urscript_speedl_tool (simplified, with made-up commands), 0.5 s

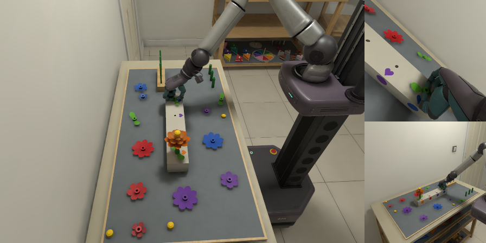R -24 760 871, -1 100 -2, -98 -2 -21, 3, tips 17 33 106, 18 59 107, 6 43 68, -10 41 60, -21 40 55. Base. Camera 819, 1 72 70, 100 -2 0

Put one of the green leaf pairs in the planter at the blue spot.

speedl(in_tool([0.001, 0.000, 0.000, 0.00, 0.00, 0.00]), a=5)
rq_move(226)
set_thumb([-0.001, -0.014, 0.001])
set_index([0.000, 0.016, 0.002])
set_middle([0.000, 0.000, 0.000])
set_ring([0.000, 0.000, 0.000])
set_little([0.000, 0.000, 0.000])
set_base([0.000, 0.000, 0.000])
